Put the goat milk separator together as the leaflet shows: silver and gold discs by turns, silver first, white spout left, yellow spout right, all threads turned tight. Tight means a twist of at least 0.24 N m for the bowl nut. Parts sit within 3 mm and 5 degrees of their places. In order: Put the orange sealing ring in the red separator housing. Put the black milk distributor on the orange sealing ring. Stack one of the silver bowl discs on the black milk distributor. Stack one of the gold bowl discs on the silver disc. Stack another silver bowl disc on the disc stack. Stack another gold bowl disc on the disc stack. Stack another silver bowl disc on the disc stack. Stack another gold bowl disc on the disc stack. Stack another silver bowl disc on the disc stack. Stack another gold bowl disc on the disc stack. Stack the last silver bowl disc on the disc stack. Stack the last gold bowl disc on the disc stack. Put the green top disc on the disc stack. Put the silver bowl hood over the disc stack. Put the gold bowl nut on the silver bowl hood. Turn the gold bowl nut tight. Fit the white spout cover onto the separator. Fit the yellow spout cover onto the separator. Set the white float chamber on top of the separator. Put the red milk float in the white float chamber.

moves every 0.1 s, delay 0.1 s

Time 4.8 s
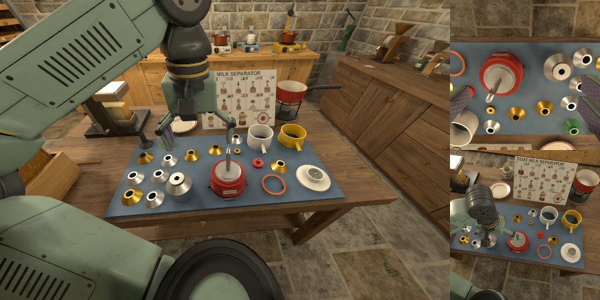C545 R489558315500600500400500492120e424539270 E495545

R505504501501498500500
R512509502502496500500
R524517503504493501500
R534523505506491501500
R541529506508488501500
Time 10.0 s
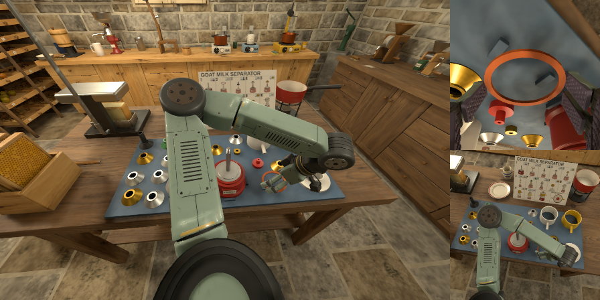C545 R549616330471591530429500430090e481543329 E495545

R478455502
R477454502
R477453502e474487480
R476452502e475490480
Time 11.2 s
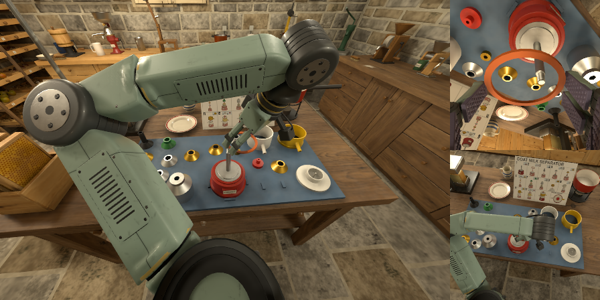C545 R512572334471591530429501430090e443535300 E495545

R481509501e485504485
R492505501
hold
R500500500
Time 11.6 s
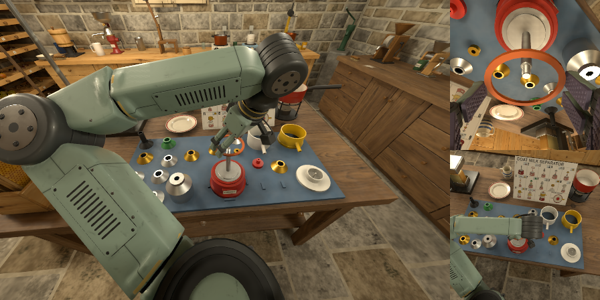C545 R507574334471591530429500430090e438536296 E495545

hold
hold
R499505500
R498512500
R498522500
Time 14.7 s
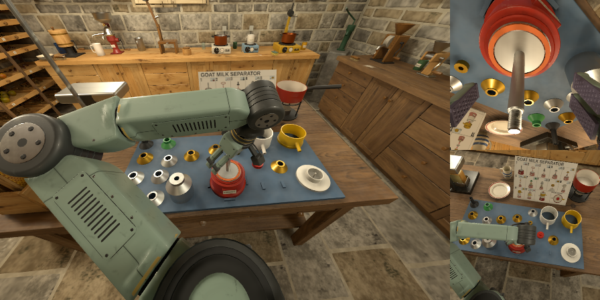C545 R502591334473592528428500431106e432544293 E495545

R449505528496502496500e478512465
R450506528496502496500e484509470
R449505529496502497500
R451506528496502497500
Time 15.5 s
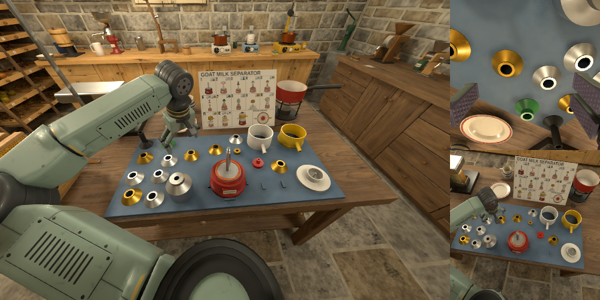C545 R461594357486598517424500435107e419555276 E495545

R451506529496502497500
R451506528496502497460
R450505528496502497460
R450506529496502497460
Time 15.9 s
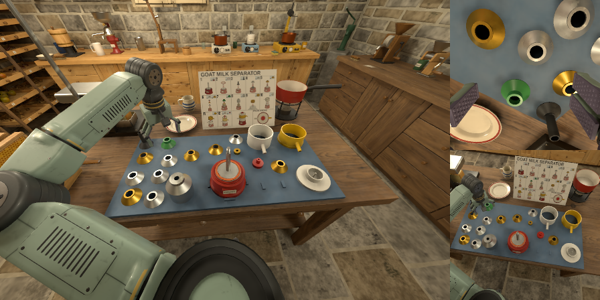C545 R441596369492599511422500438106e419559279 E495545

R450506529496502497460
R451506529496502498460
R453505528497502498460
R457505526497502498500
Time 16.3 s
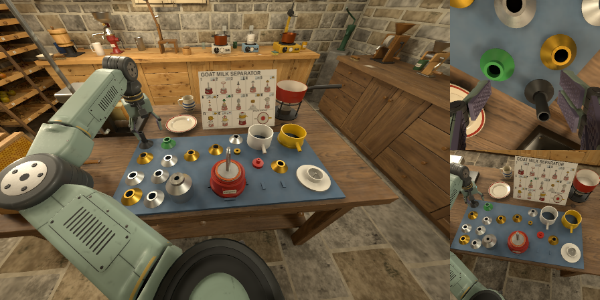C545 R420598380498600504420501440077e424560290 E495545

R467504519498502499500
R480502513499501501500
R490501507
R497500503500500501500
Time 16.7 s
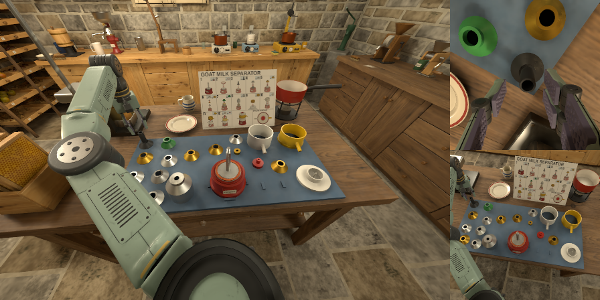C545 R407600388501600500418501442046e434560304 E495545

hold
R501500501
hold
R500504501
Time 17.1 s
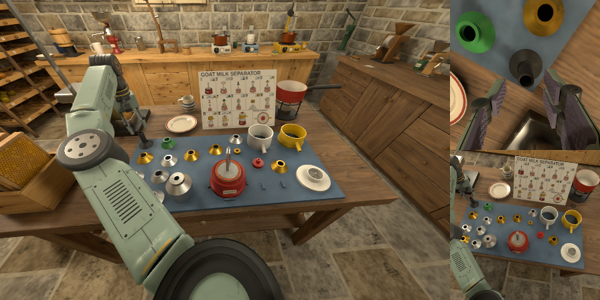C545 R406600389500600500418501442046e435560306 E495545

R500510500
R499518500
R499525500499500501500
R500527501
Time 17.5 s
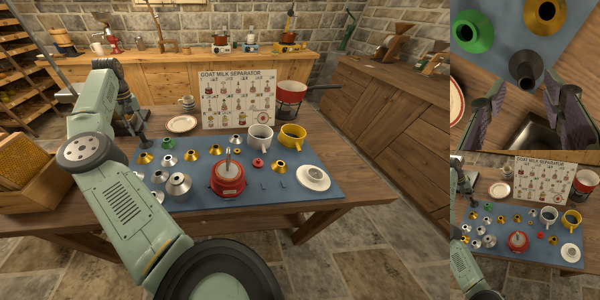C545 R406604389500600500418500442046e434562305 E495545

R500525501
R499519500
R499512500
R500506500
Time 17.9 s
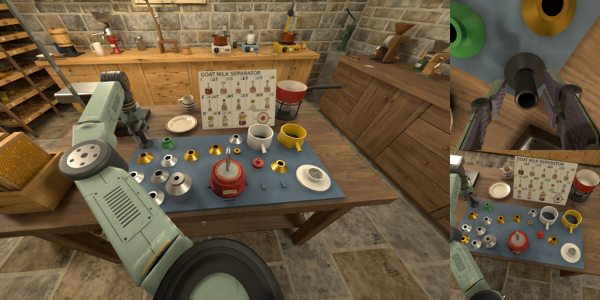C545 R405614389499600500418499442046e432566304 E495545

hold
hold
R500500500500500500460
R500500500500500500460
R500500500500500500460
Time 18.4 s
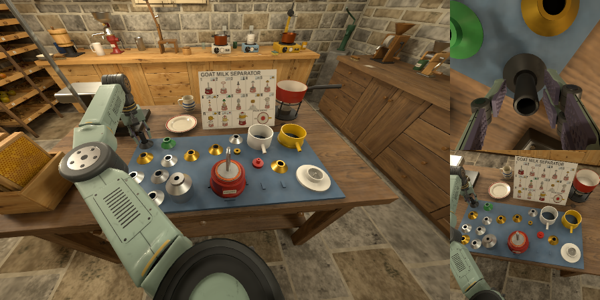C545 R405615389499600500418499442046e432567304 E495545

R500500500500500500460
R500500500500500500465
hold
hold
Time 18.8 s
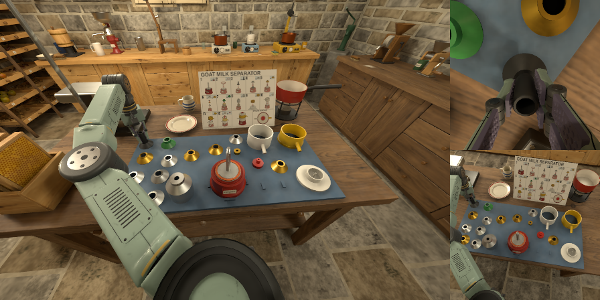C545 R405615389499600500418499442023e432567304 E495545

hold
hold
hold
hold
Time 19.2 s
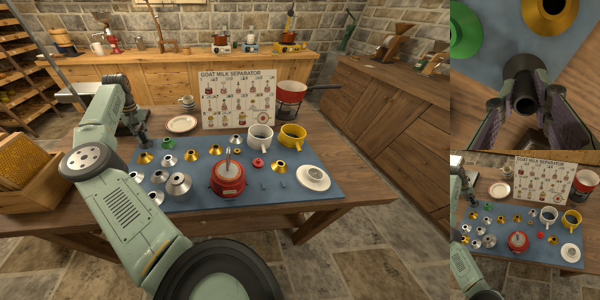C545 R405615389499600500418499442022e432567304 E495545

hold
R500493500
R501486500
R504476499
R508470496500501500500
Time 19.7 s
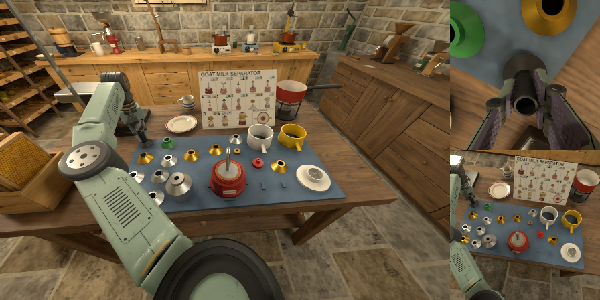C545 R406613389499600500418499442022e432566304 E495545

R521467489500502500500
R533469481500502500500
R541470477500503500500
R543472476500503499500e489478475
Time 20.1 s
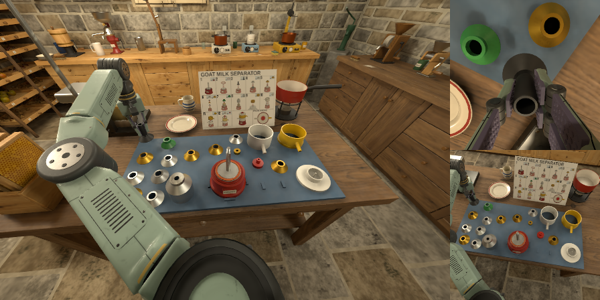C545 R413600385498600500417499444022e429560298 E495545

R544473477499503498500
R544473476499503498500
R544473477499503499500
R544472477499503499500
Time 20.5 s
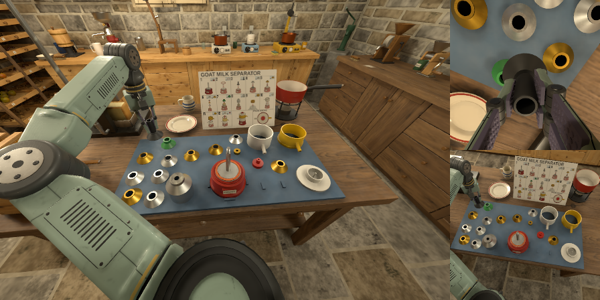C545 R431589376499600501415499448022e425552289 E495545

R543472477499503499500
R543472477499503499500
R544472477499504499500
R544472477499504499500
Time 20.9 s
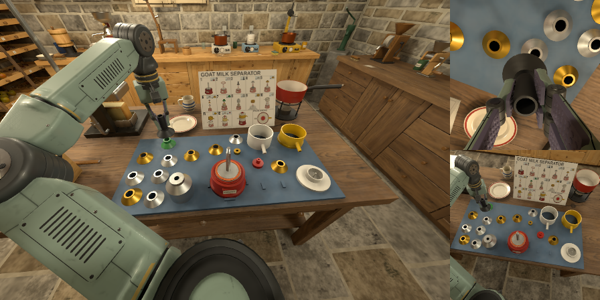C545 R448578366499600500413499451022e426546284 E495545

R543473477500503499500
R544472477500503499500
R544472477499503499500
R543473477499503499500
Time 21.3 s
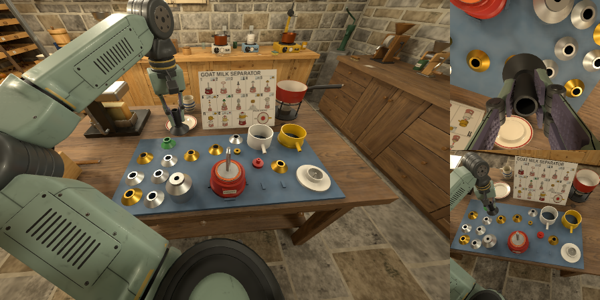C545 R466567357499600501410499456022e428539282 E495545

R545475477499503499500
R547478476500503500500e512486507
R548486475499504500500
R548495475499504499500
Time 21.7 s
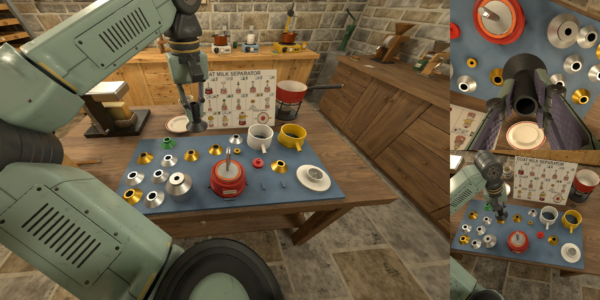C545 R484556347499600500409499460022e433532283 E495545

R546505476499503499500
R541512478500503499500
R530513484
R518510491e502498502
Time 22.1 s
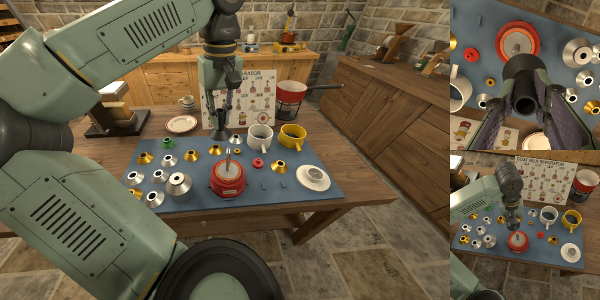C545 R502557337498600500407498464022e436529286 E495545

R509505496e501498500
hold
hold
hold
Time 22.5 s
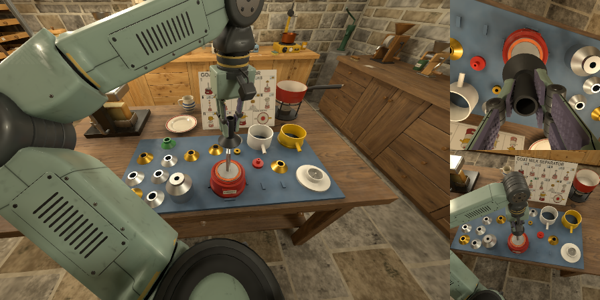C545 R507560334499600500406499465022e437529287 E495545

R500506500
R499513499
R499520499
R499523499
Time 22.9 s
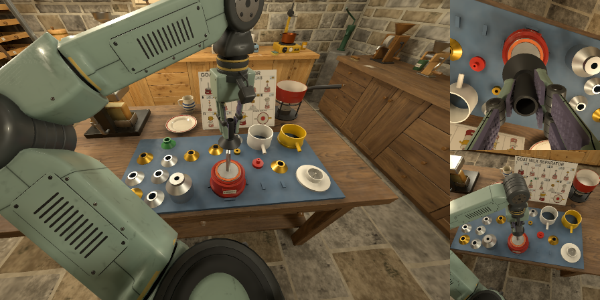C545 R507563334499600500406499465022e436530287 E495545

R499524500
R499525500
R500527500e496508501
R500530500e495510501
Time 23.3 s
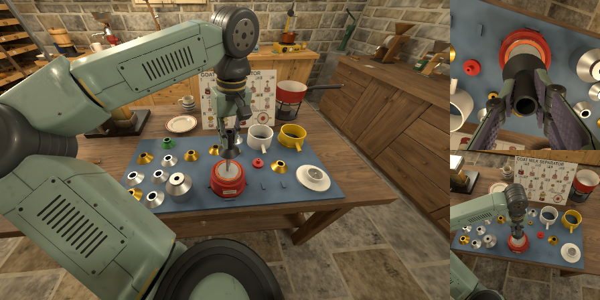C545 R507572334499600500406499465022e434534287 E495545

R500532500500501500500e495511502
R500534500e495513503
R500531500500500500500
R500528499
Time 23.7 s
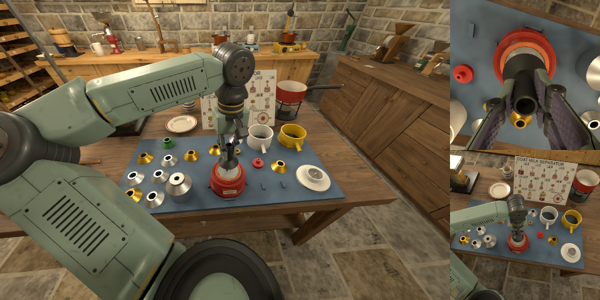C545 R507586334499600500406499465022e431539288 E495545

R500520500
R500513500
R500506500
R500502500500500500517
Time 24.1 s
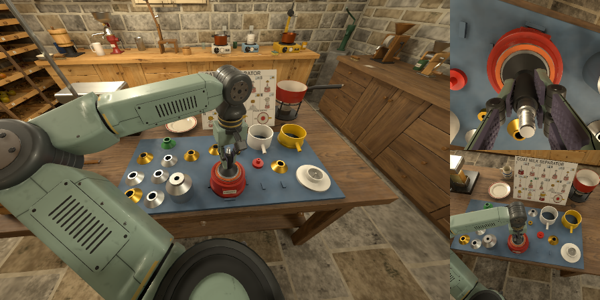C545 R507595334499600500406499465022e430542289 E495545

hold
hold
hold
hold
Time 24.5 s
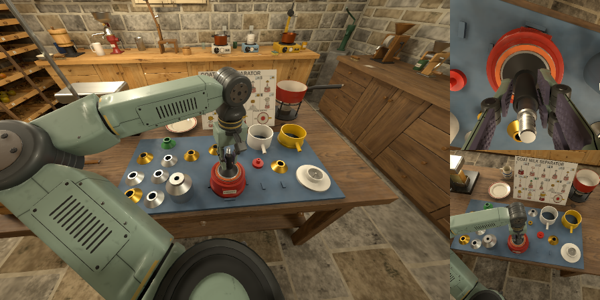C545 R507595334499600500406499465034e430543289 E495545

hold
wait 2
R500493500
R500484500500500500517
R500469501
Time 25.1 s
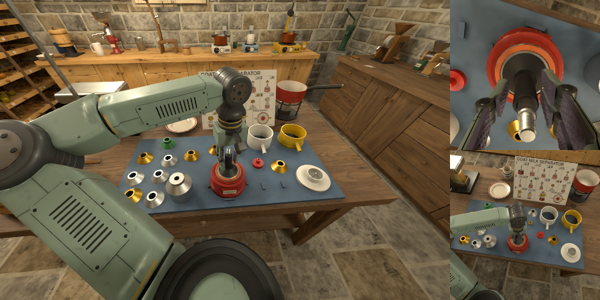C545 R507594334499600500406499465039e430542289 E495545

R501458504
R503453514e515479505
R505458526e520480513
R508475541e524488524
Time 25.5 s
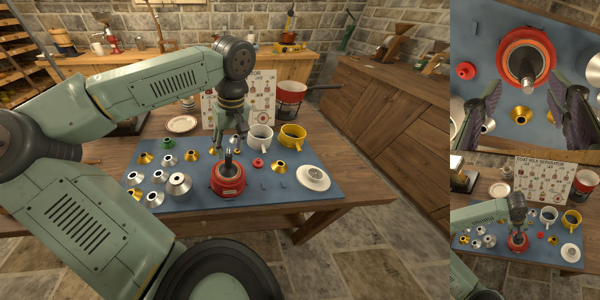C545 R507579336499600500406499465056e433536289 E495545

R510495551e524498531
R510511555e523506534
R510519555e523509533
R509523553
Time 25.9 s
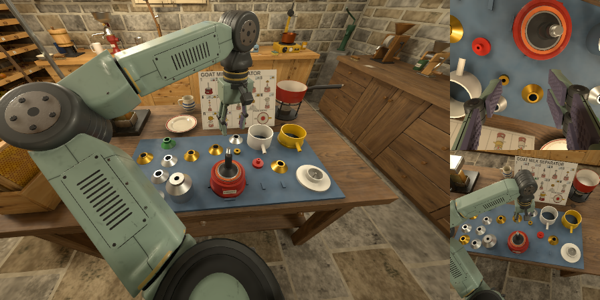C545 R511574355499600499406499465056e443534301 E495545

R510523554501500499500
R510523554
R510524553
R509528550
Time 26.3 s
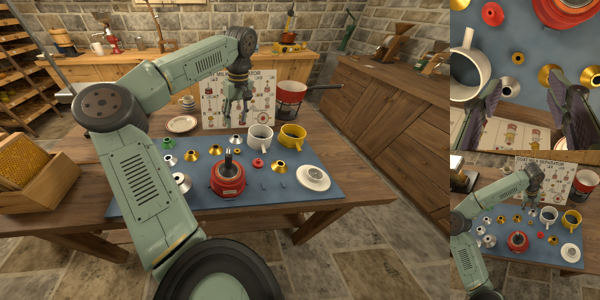C545 R515583377500600498406499465056e454540314 E495545

R508534546
R506541535
R504544524
R502537513
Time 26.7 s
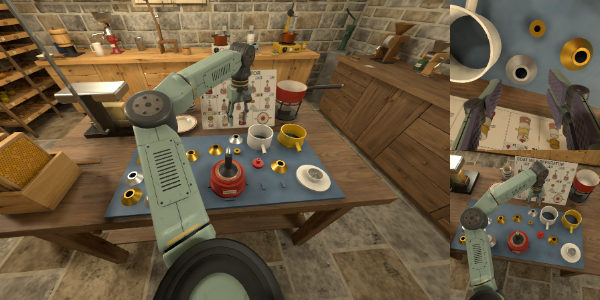C545 R518596395500600498406499465056e464549325 E495545

R501526505
R500512501
hold
hold
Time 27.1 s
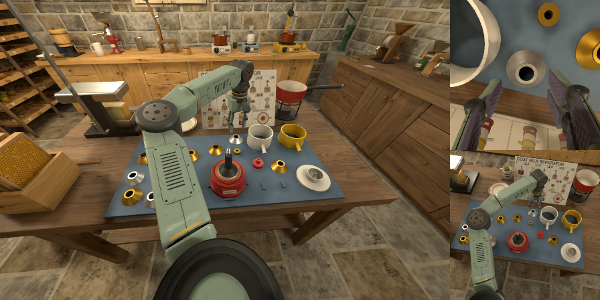C545 R519607398500600499406500465056e465554327 E495545

hold
R500506500
R500513500
R499523501
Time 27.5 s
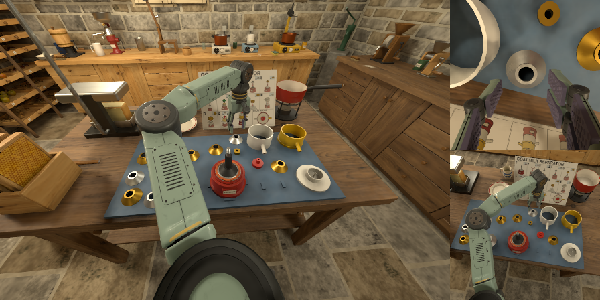C545 R519608398500600500406500465056e464555327 E495545

R498527501501501500500
R499525500
R500516500
R500508500
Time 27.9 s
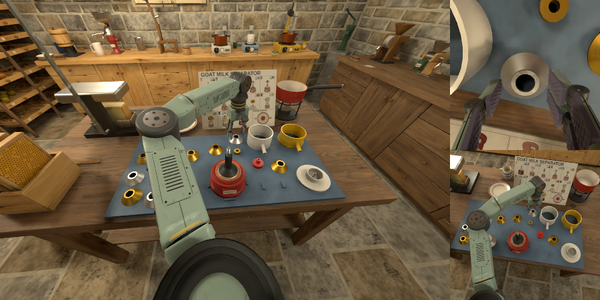C545 R518618399500600500406500466056e463559327 E495545

hold
hold
R500499500500500500460
R501500500500500500460
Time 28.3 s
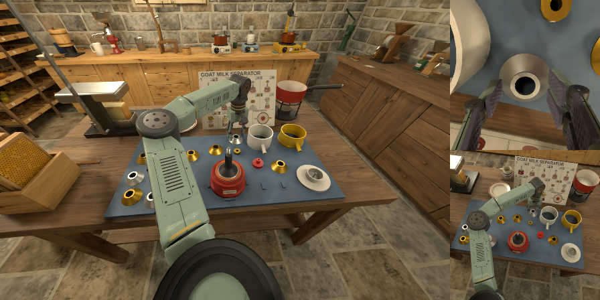C545 R518619399500600500406500466056e462560327 E495545

R501500500500500500460
R500500500500500500460
R500500500500500500460
hold
